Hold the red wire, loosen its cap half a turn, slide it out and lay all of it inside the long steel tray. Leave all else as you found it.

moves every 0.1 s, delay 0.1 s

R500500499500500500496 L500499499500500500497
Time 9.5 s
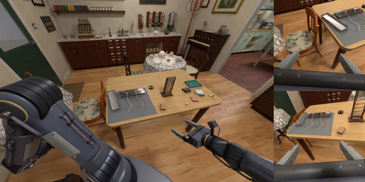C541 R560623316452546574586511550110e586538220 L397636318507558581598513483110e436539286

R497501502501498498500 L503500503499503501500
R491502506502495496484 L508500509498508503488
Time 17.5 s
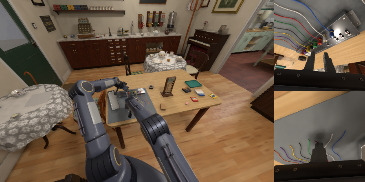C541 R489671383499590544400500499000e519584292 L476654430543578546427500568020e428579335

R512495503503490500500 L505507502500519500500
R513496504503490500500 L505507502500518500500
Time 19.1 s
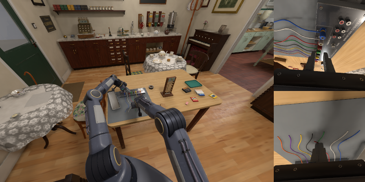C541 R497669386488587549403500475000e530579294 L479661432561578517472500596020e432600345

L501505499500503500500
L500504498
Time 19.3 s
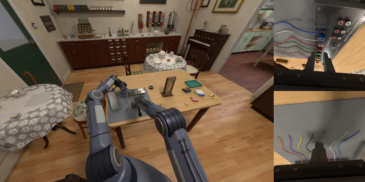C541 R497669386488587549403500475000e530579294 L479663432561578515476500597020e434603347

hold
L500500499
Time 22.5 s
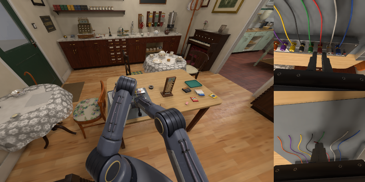C541 R497669386488587549403500475000e530579294 L476663434487577562402500479012e486569336

hold
L501498498
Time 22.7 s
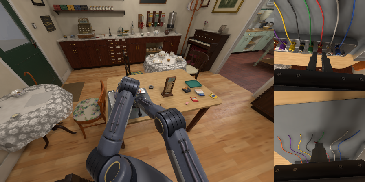C541 R497669386488587549403500475000e530579294 L476663434485577562403500476012e490570335

L501496498499502500503
L501492498499508500500
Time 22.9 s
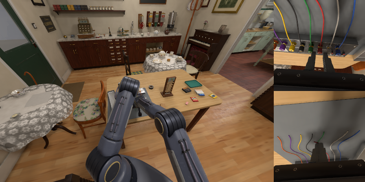C541 R497669386488587549403500475000e530579294 L476664434485577561403500476020e490570335

L502489498500516500500
L503489498500525500500
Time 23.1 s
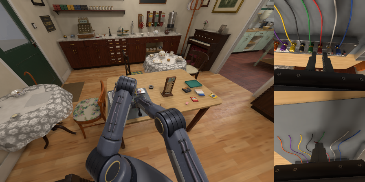C541 R497669386488587549403500475000e530579294 L476662433489578562401500483015e486568335

L502495498500531500500
L502497500500534500500e423507505
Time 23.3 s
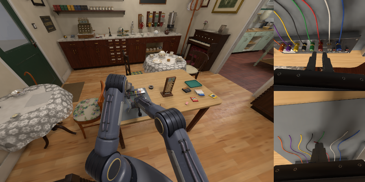C541 R497669386488587549403500475000e530579294 L477661433502578562400500503015e475565336

L503496500501535500500
L504497499501536500500e435526504
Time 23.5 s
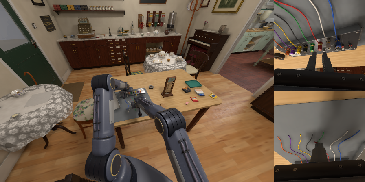C541 R497669386488587549403500475000e530579294 L478661433521578559406500534015e452568337

L502497498500537500504
L503498498500538499500
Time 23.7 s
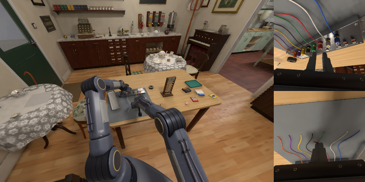C541 R497669386488587549403500475000e530579294 L478660433532578554415499552015e445571337

L501498498500537499500
L500498497500536499500
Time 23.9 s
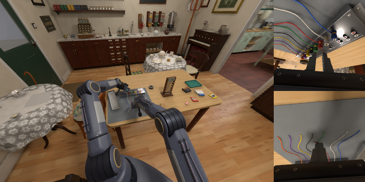C541 R497669386488587549403500475000e530579294 L479660433548578540437499577018e434582340

L501499496500535499500
L501500496500528499500
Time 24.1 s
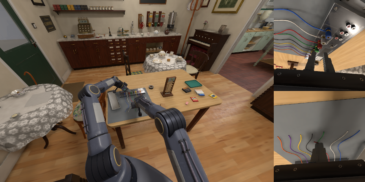C541 R497669386488587549403500475000e530579294 L479660433557578526459500591019e433591343

L502500497500519500500
L501498497500510500500
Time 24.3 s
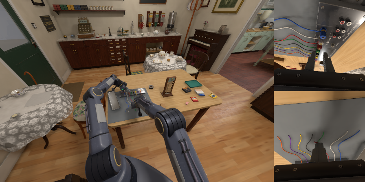C541 R497669386488587549403500475000e530579294 L479660432560578518471500596019e434594345

hold
L501499498500501500500
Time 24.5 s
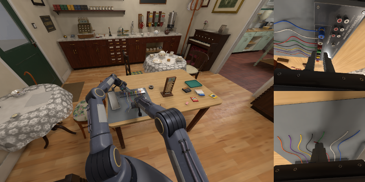C541 R497669386488587549403500475000e530579294 L479660432561578515477500597019e436598346

hold
hold
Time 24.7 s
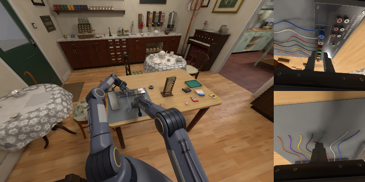C541 R497669386488587549403500475000e530579294 L479660432561578514477500597019e437598347

L500499499
L500500499
L500502499
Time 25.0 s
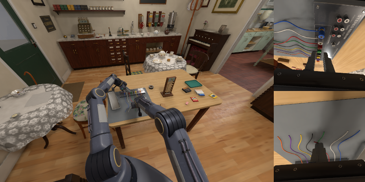C541 R497669386488587549403500475000e530579294 L479660432561578514477500597019e437598347

L501504499
L501505498
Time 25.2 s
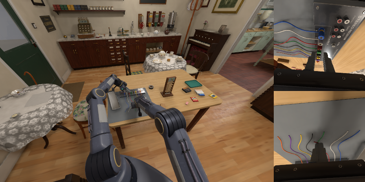C541 R497669386488587549403500475000e530579294 L479661432561578514477500597019e437599347

L501505498
L500504498
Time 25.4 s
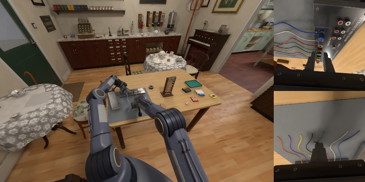C541 R497669386488587549403500475000e530579294 L479663432561578515477500597019e437599347

L500502499
hold
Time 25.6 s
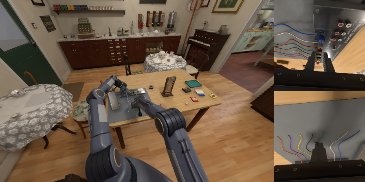C541 R497669386488587549403500475000e530579294 L479664432561578515477500597019e437600347

hold
L501499498501500500481
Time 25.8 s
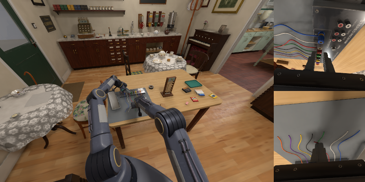C541 R497669386488587549403500475000e530579294 L479664432561578515477500597019e437600347

hold
hold
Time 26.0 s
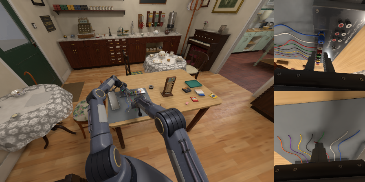C541 R497669386488587549403500475000e530579294 L479664432561578515477500597019e436600347

hold
hold
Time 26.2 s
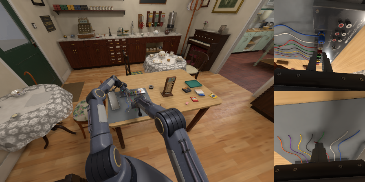C541 R497669386488587549403500475000e530579294 L479664432561578515477500597013e436599347

hold
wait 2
L500499499500497500500
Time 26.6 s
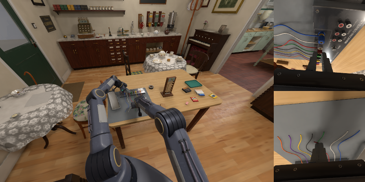C541 R497669386488587549403500475000e530579294 L479664432561578515477500597012e436600347

L500499499500492500500
L500499500500485500500
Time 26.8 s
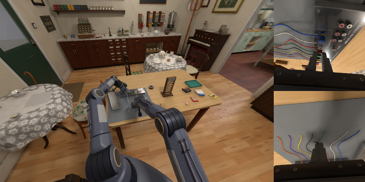C541 R497669386488587549403500475000e530579294 L479664432560578518471500596012e435597346

L500499500500480500500
L499499500500477500500
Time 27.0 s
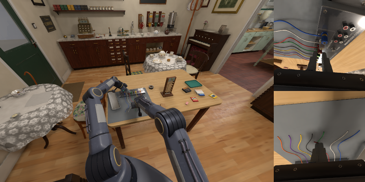C541 R497669386488587549403500475000e530579294 L479664433558578524461500592012e434595345

L499499500500476500500
L499499500500476500500
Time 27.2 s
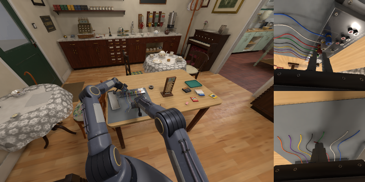C541 R497669386488587549403500475000e530579294 L479664433551578537442500581012e432587341

L500499500500476501500
L500499500500476501500
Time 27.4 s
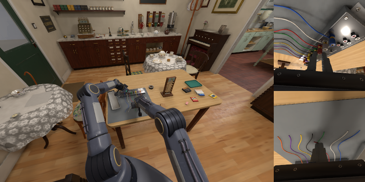C541 R497669386488587549403500475000e531579295 L479664433543578546428500569012e435581340

L500499499500476500500
L500499499500475500500
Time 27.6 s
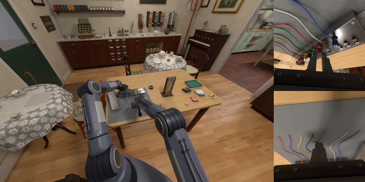C541 R497669386488587549403500475000e530579294 L478664434534578553416500555012e440576339

L500500499500476500500
L500500498500476500500
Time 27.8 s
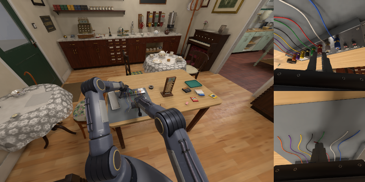C541 R497669386488587549403500475000e530579294 L478664434527577557410500543012e444573339

L500500498499475500500
L500501498499475500500
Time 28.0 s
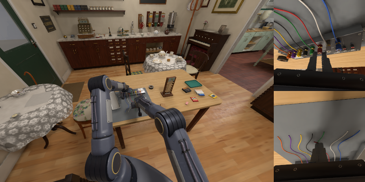C541 R497669386488587549403500475000e530579294 L477664434516577562403500525012e454569338

L500501498499476501500
L500501497499477501500
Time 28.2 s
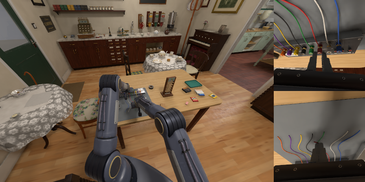C541 R497669386488587549403500475000e530579294 L477664434502577564400500502012e474566337

L500500497499478500500
L500500497499483500500
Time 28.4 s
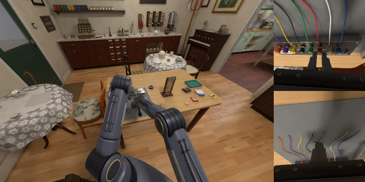C541 R497669386488587548403500475000e530579294 L476663434491577563401500486012e486568336

L501500497499490500500
L502500497499495501500
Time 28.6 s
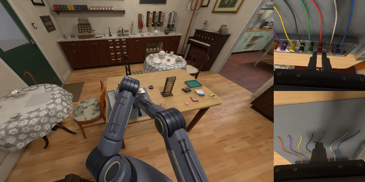C541 R497669386488587549403500475000e530579294 L476663434486577562403501477012e492570335

hold
hold
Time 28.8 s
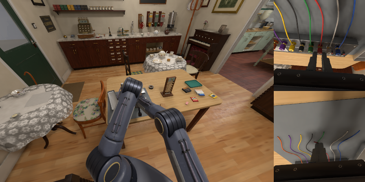C541 R497669386488587549403500475000e530579294 L476663434485577562403500476012e493571335

L500499499500500500500
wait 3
L501499499500500500510
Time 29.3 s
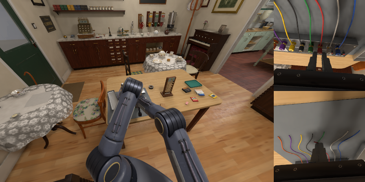C541 R497669386488587549403500475000e530579294 L476663434485577562403500475012e493571335

hold
hold
L501497498
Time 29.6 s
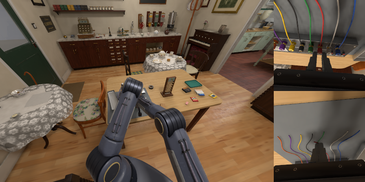C541 R497669386488587549403500475000e530579294 L476663434485577562403500475018e493571335

L502496497499501500500
L502494496495502500497
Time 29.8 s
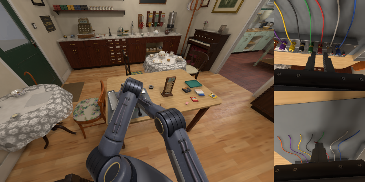C541 R497669386488587548403500475000e530579294 L476663434485577562403500475020e493571335

L503491494491503499500
L504490491486504497500
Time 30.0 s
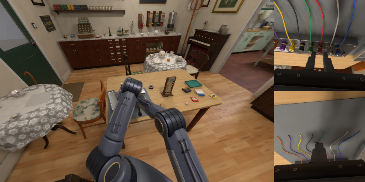C541 R497669386488587548403500475000e530579294 L476663433485579559403500476020e492570335

L505490487481506496500
L505494487480507496500
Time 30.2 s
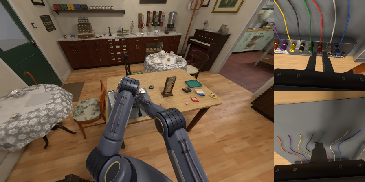C541 R497669386488587549403500475000e530578293 L477662432488585552402499479017e488569335

L503501488483506497500
L503505488489503498500
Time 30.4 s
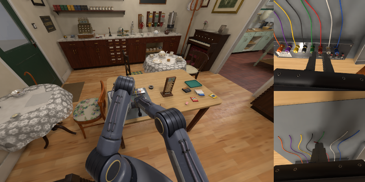C541 R497669386488586549403500475000e530579294 L478661430493592539401500484017e483570338

L503507488494501499500
L502508490
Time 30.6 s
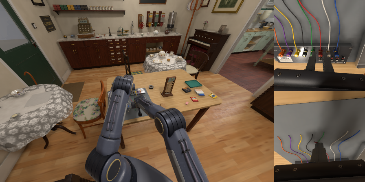C541 R497669386488587549403500475000e530579294 L478662427496595531401500486017e481571339

L502508493
L501508496
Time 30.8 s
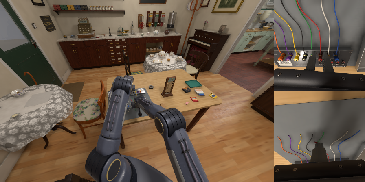C541 R497669386488587549403500475000e530579294 L479664425496596529401500486017e481571339

L501508498
L500506498
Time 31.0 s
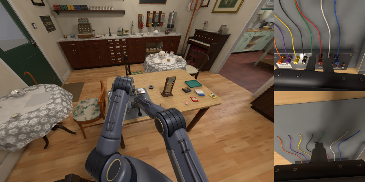C541 R497669386488587549403500475000e530579294 L479667425496596529401500486017e482572339

L500504498500500500497
hold
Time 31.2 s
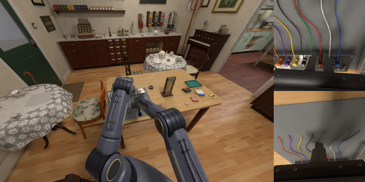C541 R497669386488587549403500475000e530579294 L479668425496596529401500486017e482572339

hold
hold
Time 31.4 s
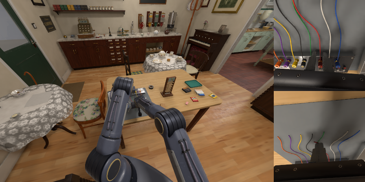C541 R497669386488587549403500475000e530579294 L479668425496596529401500487017e482572339

L500499499500500500497
L500499499500500500497
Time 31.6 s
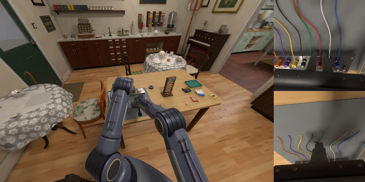C541 R497669386488587549403500475000e530579294 L479668425496596529401500487013e482572340

hold
L501498499500500500497
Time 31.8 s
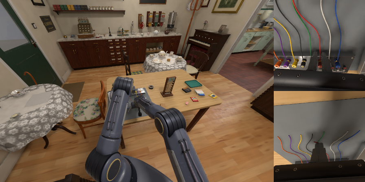C541 R497669386488587549403500475000e530579294 L479669425496596529401500487011e482572340

hold
L501499499501500500497
